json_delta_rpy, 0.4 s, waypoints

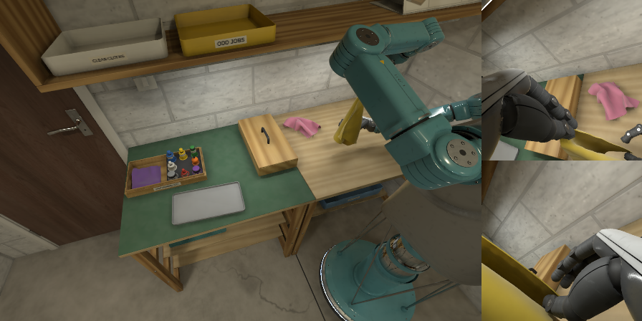R 513 31 931, -14 99 -8, 99 14 0, 20, tips 15 30 124, 21 64 125, 4 67 125. L 485 47 1160, 4 -4 -100, -76 -64 0, 0, tips 14 -45 125, 22 -50 126, 3 -50 126. Base. Camera -122 677 1609, 65 -14 -75, -27 -96 -6

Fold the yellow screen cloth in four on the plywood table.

{"right": {"position": {"x": -4.3, "y": 8.5, "z": 0.1}, "grip": 0.13, "thumb": {"thumb_x": 0.1, "thumb_y": 3.6, "thumb_z": 0.9}, "index": {"index_x": 0.0, "index_y": -4.4, "index_z": 0.8}, "middle": {"middle_x": 0.0, "middle_y": -5.0, "middle_z": 0.1}}, "left": {"rotation": {"roll": 0.0, "pitch": 0.0, "yaw": 0.1}, "thumb": {"thumb_x": 4.1, "thumb_y": -25.2, "thumb_z": -10.8}, "index": {"index_x": -2.7, "index_y": 18.7, "index_z": -8.6}, "middle": {"middle_x": 1.4, "middle_y": 9.6, "middle_z": -6.0}}, "base": {"forward": 0.0, "left": 0.2, "turn_left": 0.0}}
